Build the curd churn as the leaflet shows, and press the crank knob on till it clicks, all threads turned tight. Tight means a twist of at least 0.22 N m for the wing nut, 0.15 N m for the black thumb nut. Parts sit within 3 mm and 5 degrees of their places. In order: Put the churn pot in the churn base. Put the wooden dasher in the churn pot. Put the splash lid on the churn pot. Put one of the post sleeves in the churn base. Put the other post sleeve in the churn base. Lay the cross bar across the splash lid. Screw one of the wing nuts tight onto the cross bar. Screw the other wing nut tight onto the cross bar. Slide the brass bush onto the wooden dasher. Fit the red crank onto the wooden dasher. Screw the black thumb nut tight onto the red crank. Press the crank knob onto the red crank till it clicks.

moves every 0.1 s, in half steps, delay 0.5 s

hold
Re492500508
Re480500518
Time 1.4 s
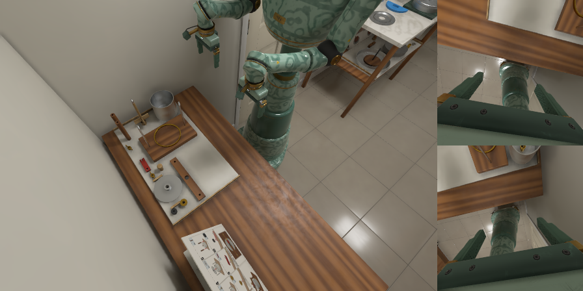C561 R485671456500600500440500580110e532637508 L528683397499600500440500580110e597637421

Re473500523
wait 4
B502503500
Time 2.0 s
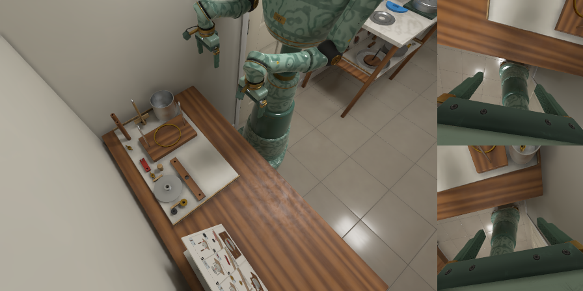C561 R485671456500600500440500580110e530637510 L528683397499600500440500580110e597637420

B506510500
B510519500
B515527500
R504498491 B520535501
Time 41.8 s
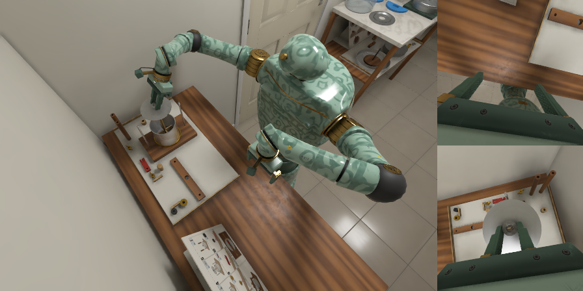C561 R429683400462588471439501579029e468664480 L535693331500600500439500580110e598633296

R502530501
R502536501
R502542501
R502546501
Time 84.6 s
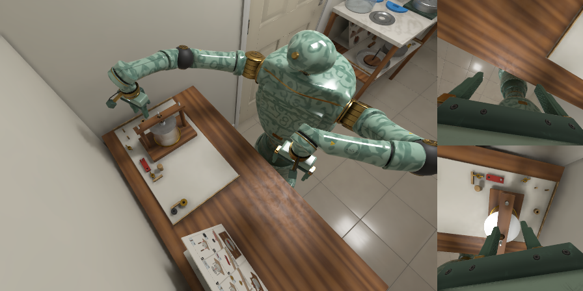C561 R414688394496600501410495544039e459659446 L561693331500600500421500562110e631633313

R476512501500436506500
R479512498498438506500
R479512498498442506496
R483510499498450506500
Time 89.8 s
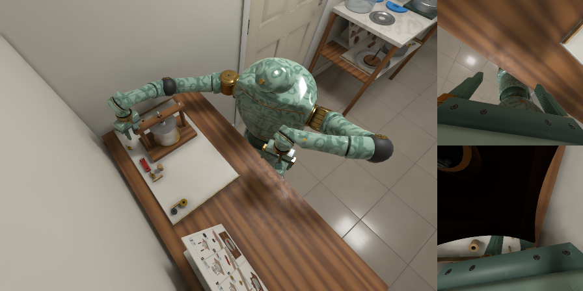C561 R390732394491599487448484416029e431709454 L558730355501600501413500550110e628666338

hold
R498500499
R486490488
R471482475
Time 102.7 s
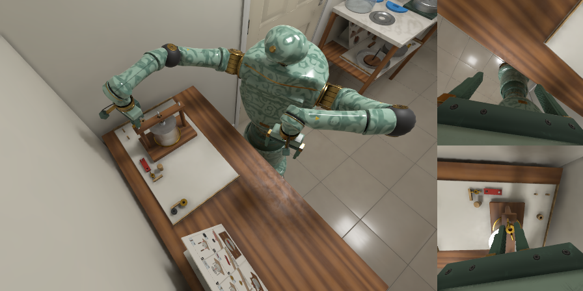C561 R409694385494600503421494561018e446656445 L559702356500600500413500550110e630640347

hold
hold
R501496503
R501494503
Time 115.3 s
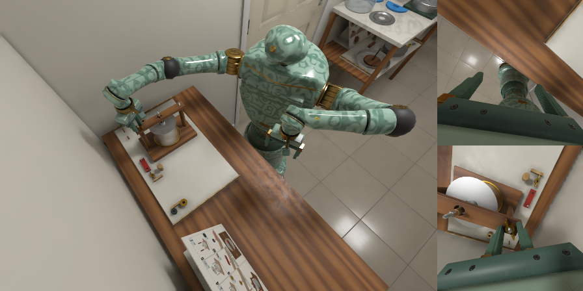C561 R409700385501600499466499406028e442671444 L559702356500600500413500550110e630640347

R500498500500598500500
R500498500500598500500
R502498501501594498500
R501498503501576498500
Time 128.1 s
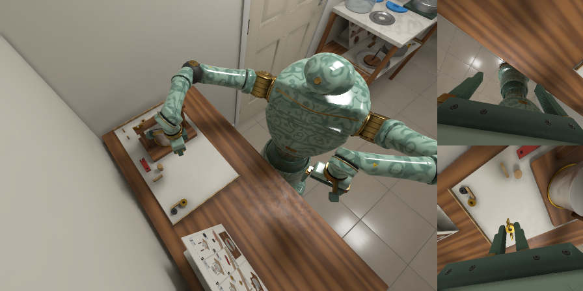C561 R458703357501600494457506590018e469664430 L588702317500600500413500550110e660640308

R524478504502478501500e509478499
R512488503502488501500e508480501
hold
hold
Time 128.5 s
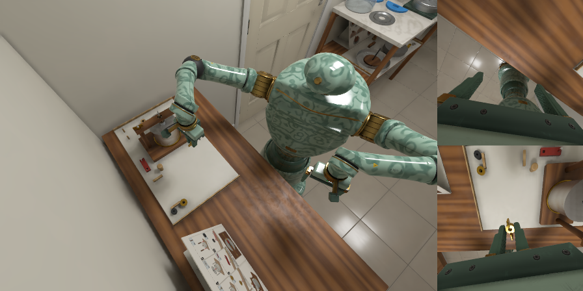C561 R471692361499600498424501565018e471659431 L588702317500600500413500550110e660640308

hold
R502498501
B500500499
B502499491
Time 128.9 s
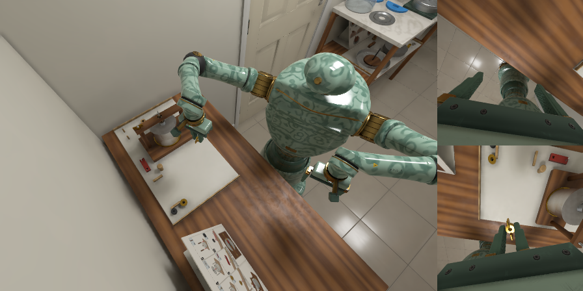C561 R476687362499600499414499551018e473654431 L588702317500600500413500550110e660639308

B505496477
B507492462
B509490448
B511488440
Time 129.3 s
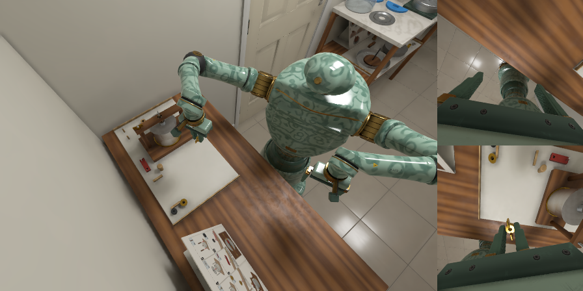C561 R476687362499600500413499550018e473654431 L588702317500600500413500550110e660639308

B512487434
B512487434
B512488439
B510490446
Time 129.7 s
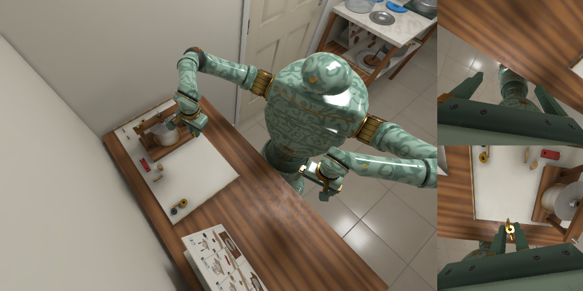C561 R473686368499600500416499554018e471654439 L582702317500600500416500554110e649639304

B508492458
B505495474
B502498489
hold
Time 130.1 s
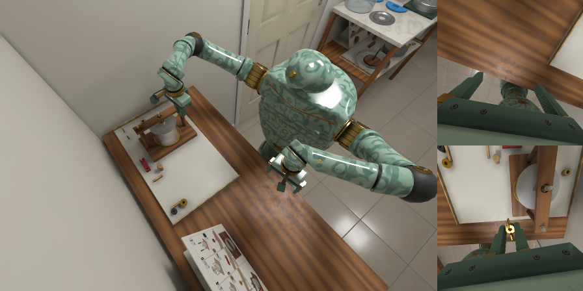C561 R456687397499600500429499571018e470654464 L552702324500600500429500571110e619639297

hold
hold
R499500502
hold
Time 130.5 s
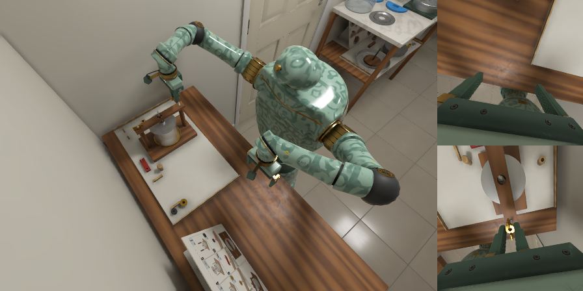C561 R449687416499600500439500579018e472654480 L535702331501600500439501579110e598639295

hold
R506512502495500496500
R508524506490500494500
R508526508492500494500
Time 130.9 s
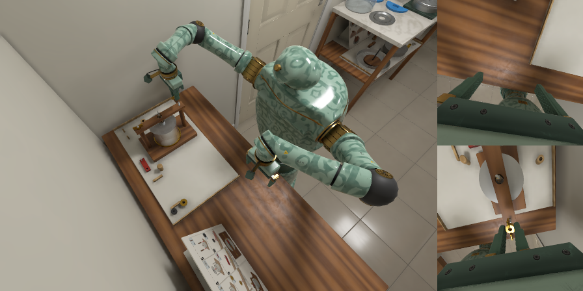C561 R449687416499600500439499580018e472654481 L535702331500600500439500580110e597639295

R505520504495502496500
R504510502
hold
hold
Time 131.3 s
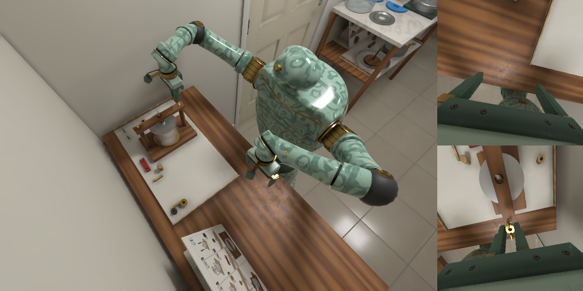C561 R449687416499600500439500580018e472655482 L535702331500600500439500580110e597639295

hold
hold
R500500500
R501500503
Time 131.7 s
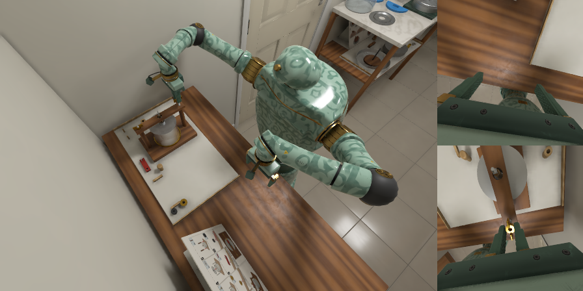C561 R450692417503600495440506580018e472659485 L535702331500600500439500580110e597639295

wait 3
R501500498498500499500
R502502496494500498500
R502504496
R501506498
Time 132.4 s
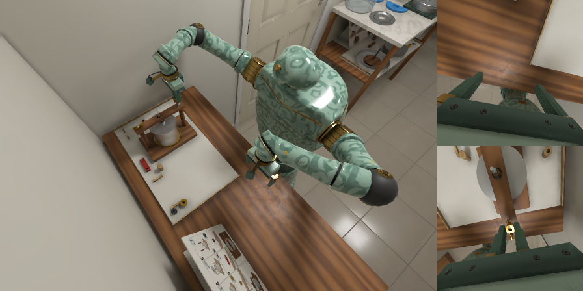C561 R450692417503600495440506580018e472659485 L535702331500600500439500580110e597639295

R503506499
R502508501
R500508500
R500510500498500499500
R502510501
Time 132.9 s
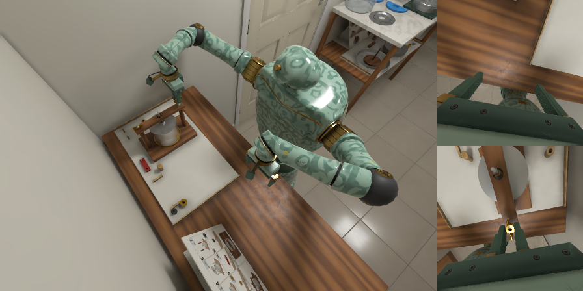C561 R450693417504600492440509580018e472660486 L535702331500600500439500580110e597639295

R502510501
R502510501
R502508501
R500504500
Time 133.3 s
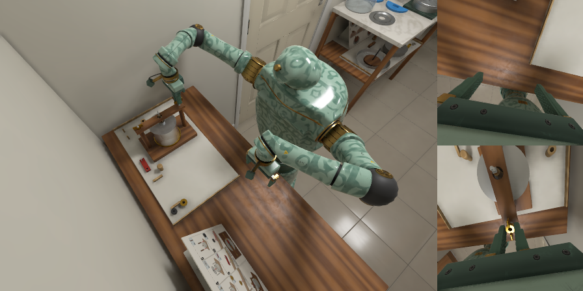C561 R450695416504600492440509580018e471661486 L535702331500600500439500580110e597639295

R502498501
hold
hold
hold
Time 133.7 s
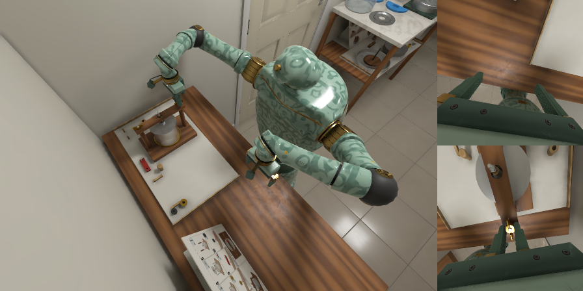C561 R450697416505600492440510580018e471663487 L535702331500600500439500580110e597639295

hold
hold
R500500500500540500500
R500500500500580500500
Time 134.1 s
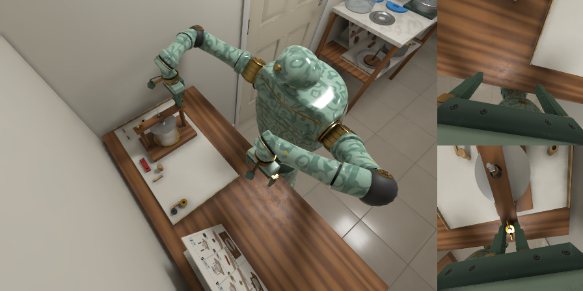C561 R450698416505600492440509580018e471663487 L535702331500600500439500580110e597639295

R499500502500592500500
R501500503501590498500
R502500501499590497500
R502500501498592499500
R502500501500592500500
R500500500500586500500
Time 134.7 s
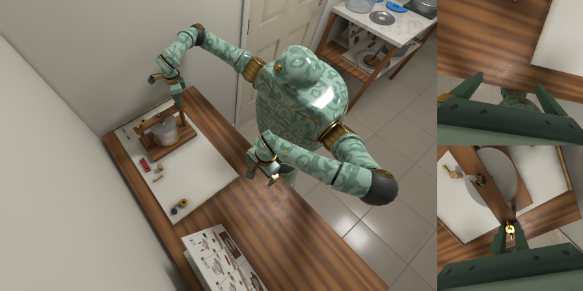C561 R450698417501600490475509596018e472662488 L535702331500600500439500580110e597639295

R500500500500552500500
R500500500500516500512
hold
hold
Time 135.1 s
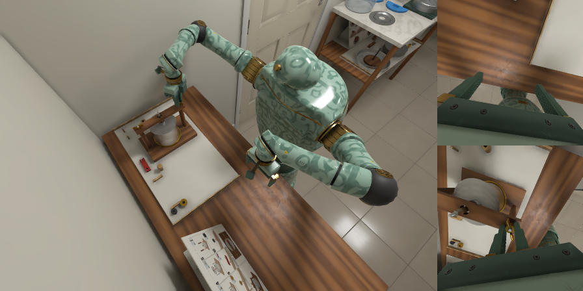C561 R450698417496600492544510589018e474659489 L535702331500600500439500580110e597639295

hold
R502496501500500500500
R502482501507500494500
R503468503512500488500
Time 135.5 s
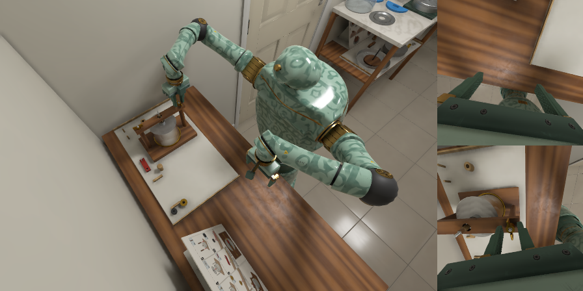C561 R450698417493600493570509571030e475656488 L535702331500600500439500580110e597639295

R514474512508500490500
R524490521503500497470
R522502524
R515504517
R508510506
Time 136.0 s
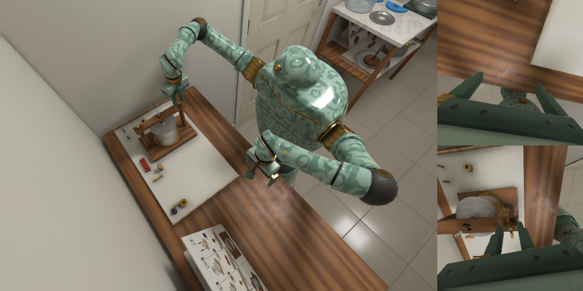C561 R450696417497600497570505571030e475654487 L535702331500600500439500580110e597639295

R505516498500498500500
R509512482500486500500
R512502466500474500500
R501498455500470500500
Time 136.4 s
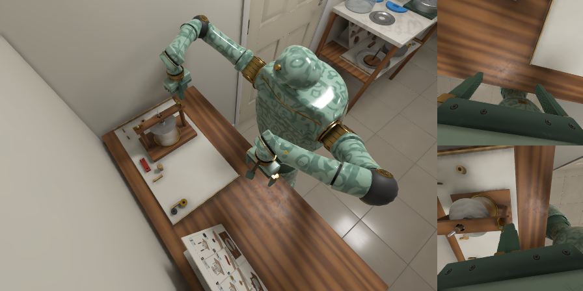C561 R454694421499600499570501571000e477652488 L535702332500600500439500580110e597639295

R485500457500468500500
R469500470498468499500
R459500485500468500500
R456500506500468500500
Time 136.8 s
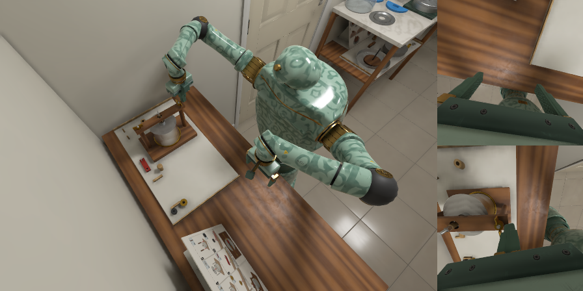C561 R456697419499600499565501576000e476654488 L535702332500600500439500580110e597639295

R460500523500470500500
R471500538499470502500
R490500546499468502500
R512500544499468502500
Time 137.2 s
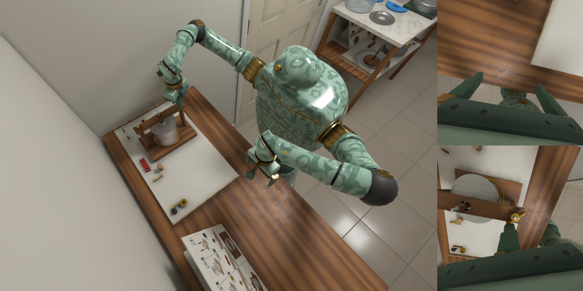C561 R452696411500600499544501590000e473652480 L535702331500600500439500580110e597639295

R528500537500470500500
R538500522500468500500
R545498506502468501500
R545498486503470499500
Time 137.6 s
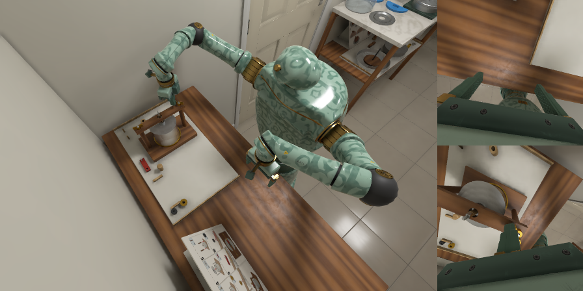C561 R444697416500600499521501598000e471656481 L535702331500600500439500580110e597639295

R536498470501468498500
R518500457501468498500
R502500453500470500500
R485500459498470499500
